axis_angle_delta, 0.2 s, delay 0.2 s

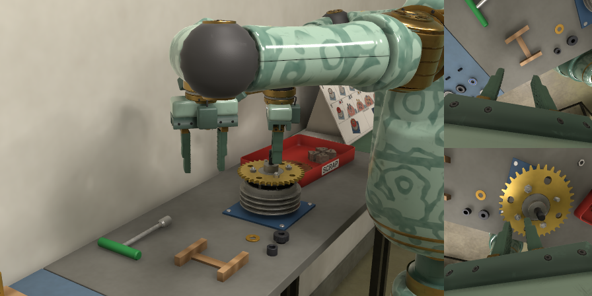R 359 34 989, 0 0 -100, 53 -85 0, 23. L 359 305 1052, 0 1 -100, -71 -70 0, 49. Base. Camera -196 1081 1402, 53 -79 -32, -83 -56 0

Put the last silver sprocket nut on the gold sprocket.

right position: 6.8 -4.9 0.6; rotation: 0.00 0.00 1.00 30.6
left position: 0.0 0.0 0.0
base: 0.0 0.0 0.0
